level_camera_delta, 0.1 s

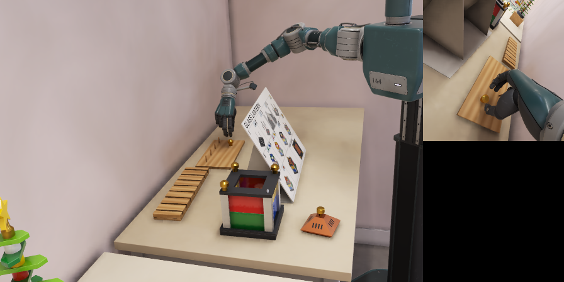R 22 640 1735, -1 100 0, -30 0 -96, 40, tips 15 19 124, 23 74 125, 6 74 126, -10 41 66, -21 39 60. Base. Camera 714, -3 36 93, 100 9 0

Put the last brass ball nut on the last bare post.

R497523500499500500501t500500501i500500501m500500500r500500500l500500500 B500500500
